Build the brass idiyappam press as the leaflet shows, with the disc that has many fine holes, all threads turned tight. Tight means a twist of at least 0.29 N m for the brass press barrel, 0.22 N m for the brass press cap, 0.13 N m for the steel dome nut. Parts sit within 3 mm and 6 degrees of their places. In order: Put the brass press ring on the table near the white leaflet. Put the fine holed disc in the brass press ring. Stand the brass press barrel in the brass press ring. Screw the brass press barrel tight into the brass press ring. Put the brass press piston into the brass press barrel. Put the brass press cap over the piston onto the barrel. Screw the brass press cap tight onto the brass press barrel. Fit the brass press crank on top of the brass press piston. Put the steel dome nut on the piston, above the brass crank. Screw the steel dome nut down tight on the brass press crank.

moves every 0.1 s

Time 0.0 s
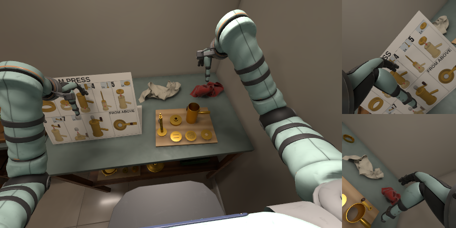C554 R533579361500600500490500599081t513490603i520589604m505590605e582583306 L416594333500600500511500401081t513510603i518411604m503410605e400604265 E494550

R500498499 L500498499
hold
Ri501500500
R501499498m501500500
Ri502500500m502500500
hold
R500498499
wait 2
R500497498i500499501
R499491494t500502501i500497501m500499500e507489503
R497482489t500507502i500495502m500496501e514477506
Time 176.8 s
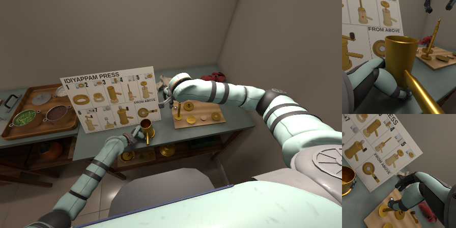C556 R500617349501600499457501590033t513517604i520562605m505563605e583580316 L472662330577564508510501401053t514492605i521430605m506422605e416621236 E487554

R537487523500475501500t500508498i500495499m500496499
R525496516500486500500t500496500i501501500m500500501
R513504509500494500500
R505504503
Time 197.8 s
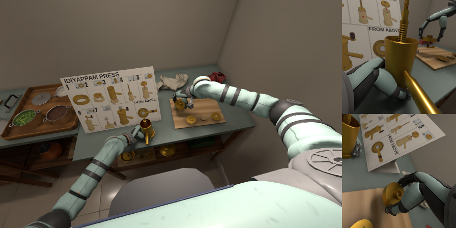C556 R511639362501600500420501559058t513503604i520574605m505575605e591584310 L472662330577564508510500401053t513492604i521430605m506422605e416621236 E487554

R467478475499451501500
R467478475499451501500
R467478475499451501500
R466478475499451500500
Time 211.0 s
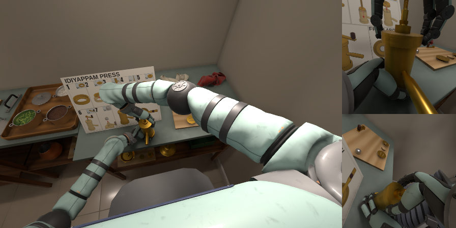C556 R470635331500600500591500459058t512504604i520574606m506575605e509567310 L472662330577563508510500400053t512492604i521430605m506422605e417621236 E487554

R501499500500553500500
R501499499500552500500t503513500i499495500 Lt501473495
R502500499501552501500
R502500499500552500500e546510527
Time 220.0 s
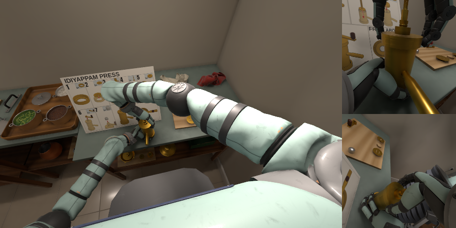C556 R470636331500600500586500450058t512504605i520575605m506576605e508568309 L472662330577563508510501400053t513492604i521431605m506422605e416621236 E487554

R501499500500552500500
R501499499500552500500t501508500i500493500m499492500
R501500500500553500500
R501500500500553501500e550510528
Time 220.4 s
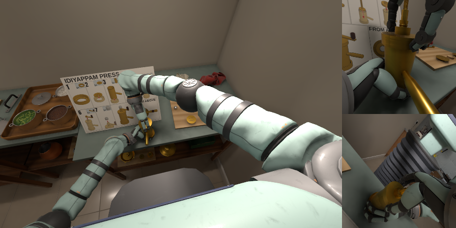C556 R469636331501600500523500403058t514505605i521575605m505576605e515569314 L472662330577563508510501400053t513492604i521431605m506422605e417621236 E487554

R502499500500553501500
R502499501500553501500
R501499501500553501500
R501499501500553501500t498509500i498493500
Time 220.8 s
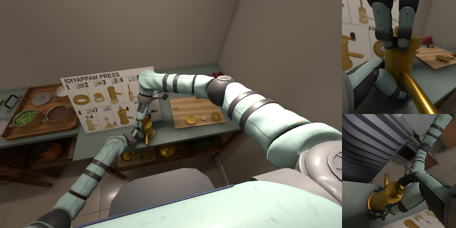C556 R469636331501600500444501417058t514504605i521575605m505575605e540574323 L472662330577563508510501400053t513492604i521430605m506422605e416621236 E487554

R501499500501553501500
R502500501501552501500e544492506
R502500501501550501500
R501499501501547501500t497509500m501495500e522484505
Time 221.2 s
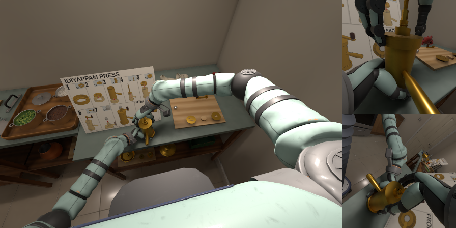C556 R469636331502600500402502481058t514504605i521574605m505574605e558571326 L472662330577563508510501400053t513492604i521430605m506422605e416621236 E487554

R501499499501546501500e517504498
R501499499501546501500
R501499500501549501500
R501499500502551501500
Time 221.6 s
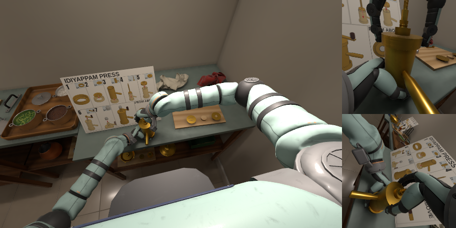C556 R469636331501600498415502552058t511503605i521574605m506574606e563576323 L472662330577563508510501400053t513492604i521431605m506422605e416621236 E487554

R501498501502553500500
R501498501502554500500
R501498500502553500500t501510500m500495499
R501498500502553500500
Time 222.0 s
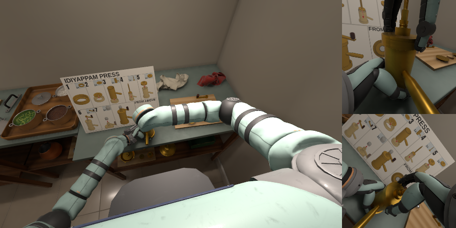C556 R470636331500600499480501598058t511502604i521573605m506574605e552591316 L472662330577563508510501400053t513492604i521431605m506422605e416621236 E487554

R501498500502548499500
R501498500501538499500
R501498499501524500500
R502498499502510500500t503511500i499496500
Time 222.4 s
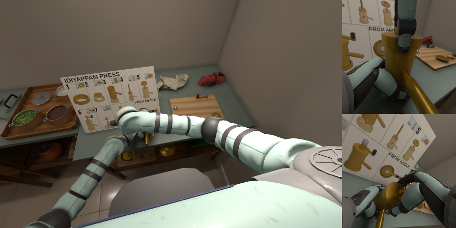C556 R470636331500600499528501596058t511503604i520574605m506574605e538602304 L472662330577563508510501400053t513492604i521431605m506422605e417621236 E487554

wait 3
R501498500
Rt501508501m500496500
Rt500503500i500499500m500499500
Rt500499500i500501500m500501500
Rt500499500i500502500m500501500
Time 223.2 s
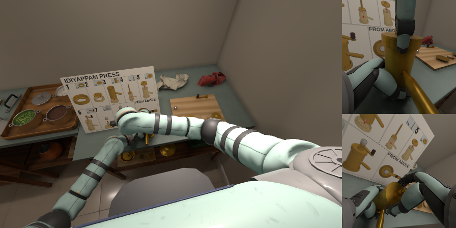C556 R470636331500600500528500596061t512501604i521575605m506575605e537602303 L472662330577563508510501400053t513492604i521431605m506422605e416621236 E487554

Rt500498500i500502500m500502500
Rt501498500i500503500m500503500
Rt501495500i500506500m500506500
Rt501496500
Rt500498500
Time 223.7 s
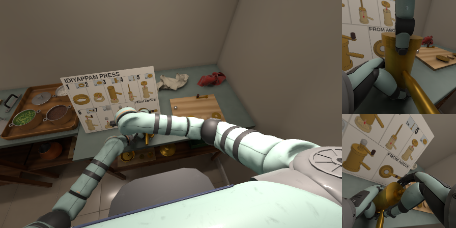C556 R470636331500600500528500596072t513496604i521581605m506581605e537602303 L472662330577563508510501401053t513492604i521431605m506422605e417621236 E487554

hold
R501498500500498500500
R501498500500488500500
R502499500500475500500
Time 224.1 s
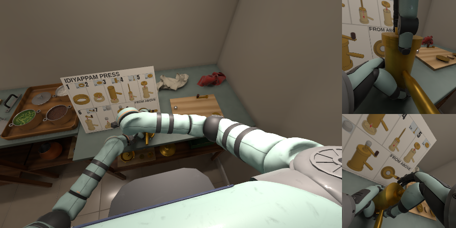C556 R469636331500600501515499599072t513497604i521581605m506582605e539601305 L472662330577563508510501401053t513492604i521431605m506422605e417621236 E487554

R502499500499462500500
R502499500499452500500e540467532
R502499500499447500500
R502498499499446501500
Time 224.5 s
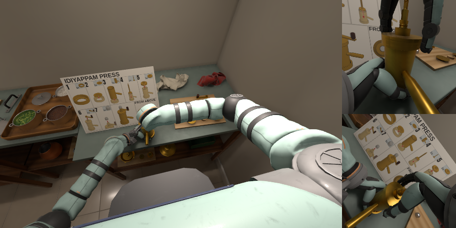C556 R469636331501600501445500584072t512497604i521582605m506582605e554588317 L472662330577563508510501401053t513492604i521431605m506422605e416621236 E487554

R501498499499446501500
R501498499499447500500
R501498500499450501500
R501498500498453501500e496459515
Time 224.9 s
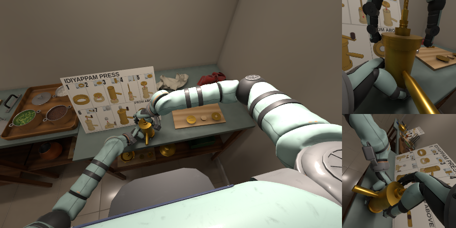C556 R470637330501600500402501521072t512497604i521582605m506582605e563575324 L472662330577563508510501401053t513492604i521431605m506422605e416621236 E487554

R501498502499456500500
R500497503500457501500
R500497501499455501500
R501498499499451501500
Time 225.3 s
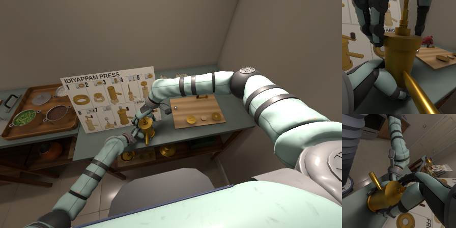C556 R470636331501600501411501454072t512497604i521582605m506582605e557569326 L472662330577563508510501401053t513492604i521431605m506422605e416621236 E487554

R501499498499448501500
R500498499499446500500
R499498499500446500500
R500499499501447500500
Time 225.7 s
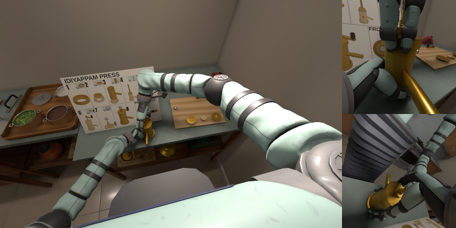C556 R469636331499600499473499404072t512497604i521582605m506582605e538573322 L472662330577563508510501401053t513492604i521431605m506422605e417621235 E487554

R501498499501447499500
R501498499501447499500
R501499499501447499500
R502499500502447499500
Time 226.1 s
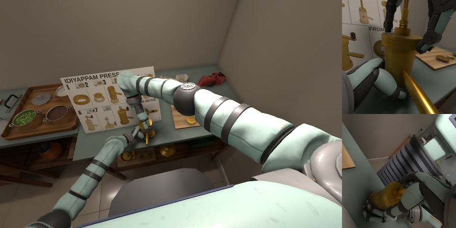C556 R470636331499600499551499414072t512497604i521582605m506582605e513571312 L472662330577563508510501401053t513492604i521431605m506422605e417621236 E487554

R502498500502446499500
R501498500502446499500e494497496
R501498500502446500500e506494508
R503499500501447500500
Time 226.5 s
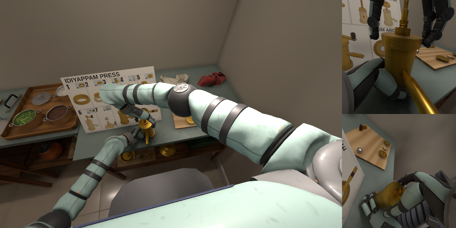C556 R470636331500600500598500480072t512497604i521582605m506582605e510570310 L472662330577563508510501401053t513492604i521431605m506422605e417621236 E487554

R503499500500448500500e516494515
R502499500500448500500
R501499500500450500500
R500498499500460500500
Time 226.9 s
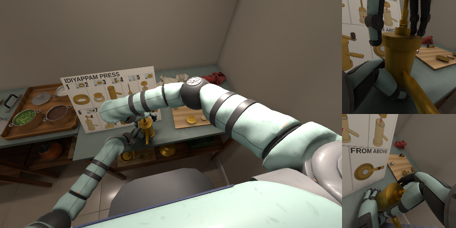C556 R470636331500600500584500554072t512497604i521582605m506582605e519570316 L472662330577563508510501401053t513492604i521431605m506422605e417621236 E487554

R501499499500472500500
R502499499500486500500
hold
R501499500 Lt500473495
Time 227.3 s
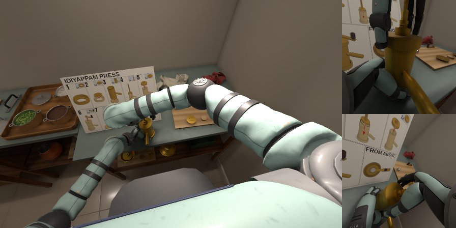C556 R470636331500600500573500569072t512497604i521582605m506582605e523572318 L472662330577563508510501401053t513492604i521431605m506422605e417621236 E487554

hold
Rt500505500i499495500m500496500
Rt500506500i499494500m500495500
Ri500494500m500495500
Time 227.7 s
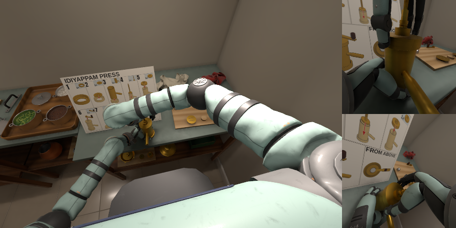C556 R470636331500600500573500568064t513501604i520577605m506578605e523572318 L472662330577563508510501401053t513492604i521431605m506422605e417621236 E487554

Rt500505500i500494500m500495500
Rt500501500i500494500m500495500
Ri500499500m500495500
Rt500504500i500499500m500499500
Rt500509501i500497501m500498500
Rt500513500i500494500m500496499
Rt501513500m500495499
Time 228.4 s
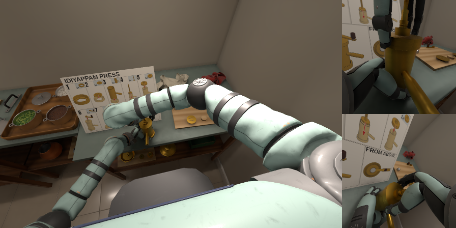C556 R470636331500600500573500568058t512503604i520573605m505574605e523572318 L472662330577563508510501401053t513492604i521431605m506422605e417621236 E487554

R501499500500503500500i499494500
R502499500500514500500
R502500500500527500500
R501500500500538500500
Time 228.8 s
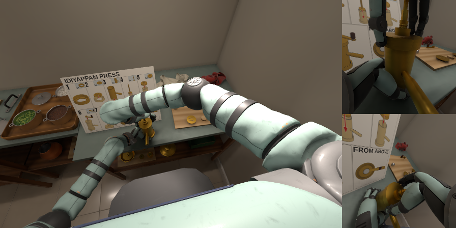C556 R470636331501600500590500544058t512503604i520573605m506574605e519570316 L472662330577563508510501400053t513492604i521431605m506422605e417621236 E487554

R501499500500546500500
R501499500500550500500
R501499500501550500500
R501499500501550500500
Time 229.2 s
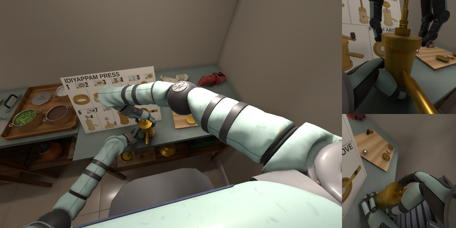C556 R470636331501600500595499470058t512504604i520574605m506575605e509568310 L472662330577563508510501400053t513492604i521431605m506422605e417621236 E487554

R501499500500550501500
R501499500500550501500
R501499500500550500500
R502500500500549500500t502509500i499491500m500492500
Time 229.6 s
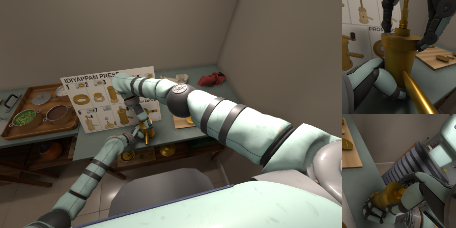C556 R469636331501600500547500412058t513505604i520575605m506576605e509569309 L472662330577563508510500400053t513492604i521431605m506422605e417621236 E487554

R502500499500550500500e547510529
R502499500500550501500
R502499501500550501500
R502499501500550501500t499511500m499494500e557513515
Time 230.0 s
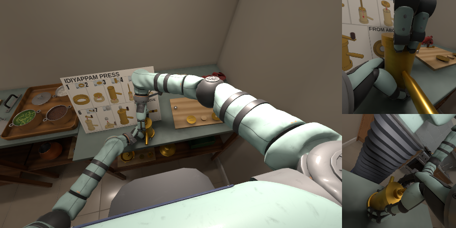C556 R469636331501600500473500404058t514504604i521574605m506575605e531573320 L472662330577563508510500400053t513492604i521431605m506422605e416621236 E487554

R501499501501550501500
R501499501501550501500
R502500500501550501500
R502500501501550501500
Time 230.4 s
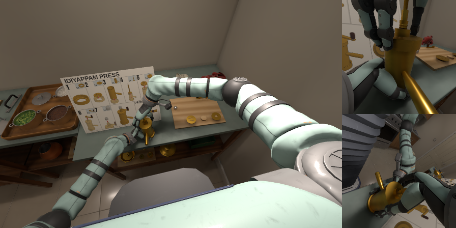C556 R469636331502600500413501451058t514504604i521574605m505575605e553576324 L472662330577563508510500400053t513492604i521430605m506422605e416621236 E487554

R502500501501550501500
R502500500501549501500
R501500499501547501500
R501499499501548501500t498511500m501495499
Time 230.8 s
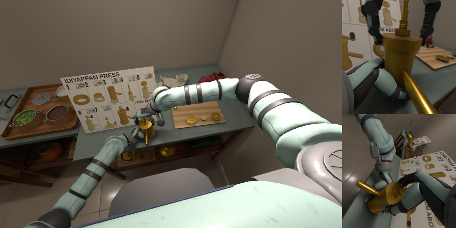C556 R469637331501600499403501523058t512504604i521574605m505575605e563574325 L472662330577563508510500400053t513492604i521431605m506422605e416621236 E487554

R501499500501548501500
R501498501502540501500
R501498501502529500500t506511501
R500498500502516500500t508511501
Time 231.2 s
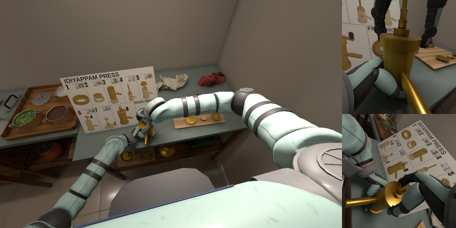C556 R469637331500600499428501569057t507504604i521574605m506574605e561584320 L472662330577564508510500400052t515491604i520430606m506423605e416621236 E487554

Rt510511500i498493500
hold
hold
R499498498500504500500t510514500i497492500m499495500
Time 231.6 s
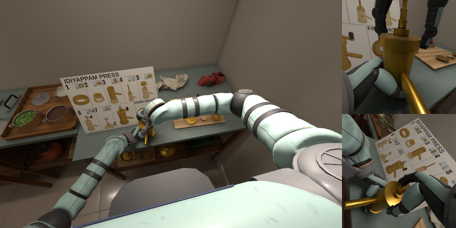C556 R469637331500600500429500571058t509504604i521574605m506574605e560585319 L472662330577564507510500400052t515491604i520430606m506423605e416621236 E487554

R499498498500508500500t510517500i497490500m499494500
R500498499501512500500t510518500m499493500
R500498499501516500500t511518500
R499498498500517500500
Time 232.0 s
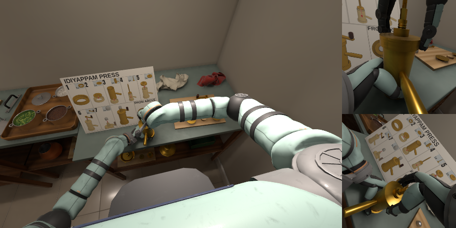C556 R470637331500600500444500583057t510504604i520574605m505573605e558588317 L472662330577564507509500400052t514491604i520430606m506424605e416621236 E487554

R499498499500516500500
R499498499501514500500
R499498499501511500500
Rt512518499
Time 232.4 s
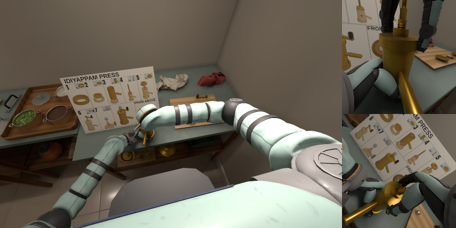C556 R469637331500600500459500591057t510503604i520574606m505573605e554592315 L472662330577564507509500400052t514491604i520429606m507424605e416621236 E487554

hold
R500498499501502500500
hold
Lt499474495i499507499m499512498
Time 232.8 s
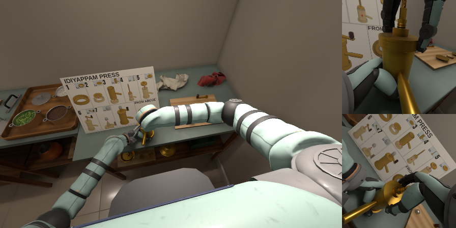C556 R470637331500600500460500592057t512504605i520574606m505573605e554592315 L472662330577564506509499400051t513491604i520430606m507425605e416621236 E487554

Rt508513500i498492500m500496500
Rt502504500i499497500m500499500
Rt499499500i500501500m500501500
Rt500499500i500501500m500501500
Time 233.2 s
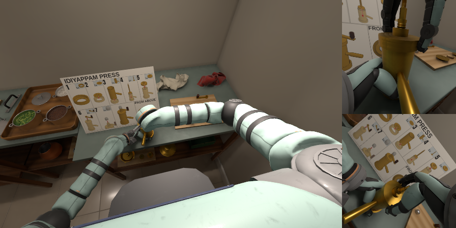C556 R470637331500600501460500592060t511503604i520576605m505574606e554592315 L472662330577563507509499400051t513491604i520430605m507425605e416621236 E487554

Rt501498500i500502500m500502500
Rt501498500i500502500m500502500
Rt501494500i500505500m500507500
Rt501493500i500506500m500509500
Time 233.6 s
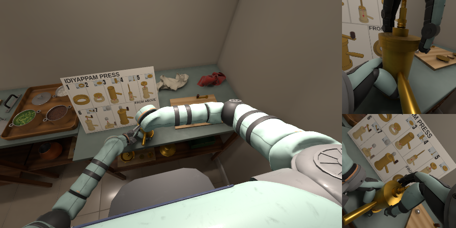C556 R470636331500600501461500592068t512498604i520580606m505579606e554592315 L472662330577563507510500400051t513491604i520430605m507425605e416621236 E487554

Rt501495500i500505500
hold
hold
hold
R501496499t500506500i500495500m500495500
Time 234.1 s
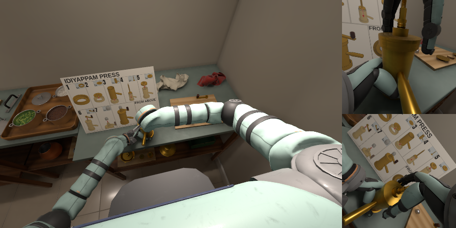C556 R470636331500600501461500592076t512495604i520583606m506584606e554592315 L472662330577563507510500400051t513491604i520430605m507425605e416621236 E487554

R501491499t500511500i500489500m500490500e499494504
R501479500t500512500i500489500m500489500
R504469502t500511500i500490500m500489500
R515464509499501500500t500512500i500489500m500488500
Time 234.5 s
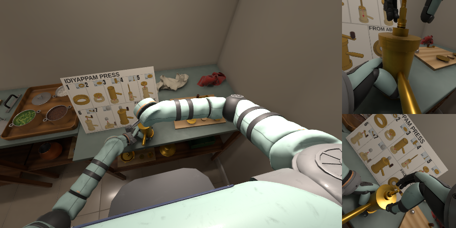C556 R471626332500600500461500592049t513509605i520570606m505571606e554589317 L472662330577563508510500400051t513491604i520430605m507425605e417621236 E487554

R527465518499503500500t500511500i500489500m500488500 Li500506500m498512498
R538481526500505500500t500503499i500500499m500498499
R546500531500507500500t501508498i500497499m500496498
R549510533500508500500t500502500i500497500m500497500
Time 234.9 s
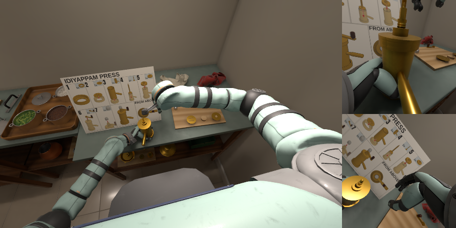C556 R488621344500600500469500595033t513518604i520564605m505563605e568584319 L472662330577563508510500400051t513491604i520430605m506425605e416621236 E487554

R549513534500508500500t500501500i500497500m500498500e538494494
R548514533501509500500t500506499i500495499m500495499e534494493
R547514533501510500500t500500501i500499500m500499500e530496491
R547514533500510500500t500506500i500497500m500497500
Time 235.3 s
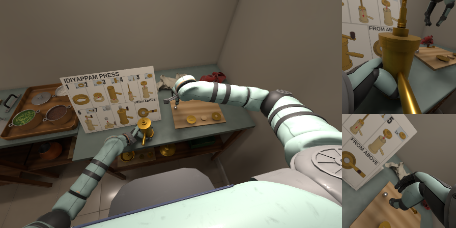C556 R509628359500600500483500598027t513520604i520560605m505559605e584581315 L472662330577563508510500400051t513491604i520430605m506425605e416621235 E487554

R548514533500510499500t500498501i500501501m500501501
R548514533501510499500t500498500
R547514532500510500500
R547513533500510500500
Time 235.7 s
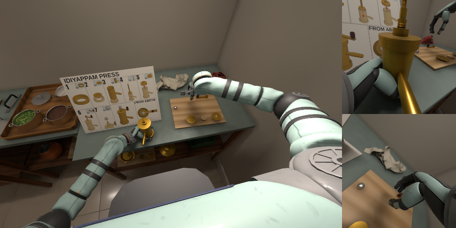C556 R530634374500600499498501600028t513519604i520560606m505560605e593580311 L472662330577563508510500400051t513491604i520430605m506425605e416621236 E487554

R547513533501509500500
R547514532501508500500e505496498
R546515532501508500500e501496501
R542516529501507500500
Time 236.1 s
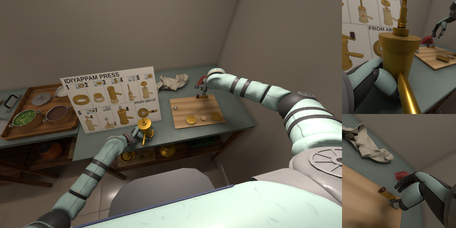C556 R551642389500600500510500599029t513519604i520560606m505560605e595578310 L472662330577563508510500401051t513491604i520430605m506425605e416621236 E487554

R536518524500506500500
R523517516
R510514507501501499500
R503507501
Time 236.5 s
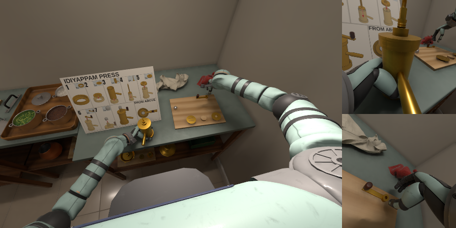C556 R560649395500600500515500599029t513519604i520560606m505560605e592581311 L472662330577563508510500401051t513491604i520430605m506425605e416621235 E487554

hold
R499499499
hold
Lt498474495
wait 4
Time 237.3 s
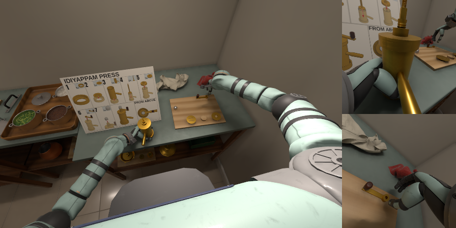C556 R559649395501600500515500599029t513519604i520560606m505560605e592581311 L472662330577563508510500400051t513491604i520430605m506425605e416621236 E487554

R499498499
hold
hold
hold
R499502499
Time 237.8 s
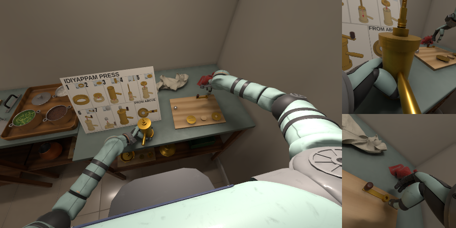C556 R559649395501600500515500599029t513519604i520560606m505560605e592581311 L472662330577563508510500400051t513491604i520430605m506425605e416621236 E487554

R498506499
R498511499500500501500
R499514499
R499516499
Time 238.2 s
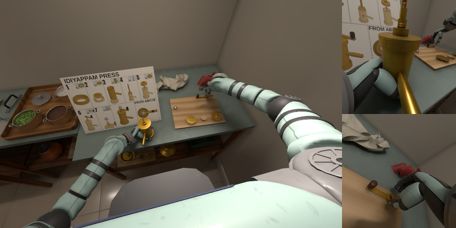C556 R558654395500600500515500599029t513519604i520560606m505560605e589584311 L472662330577563508510500400051t513491604i520430605m506425605e416621236 E487554

R500515499
R500510499
R500505499
hold
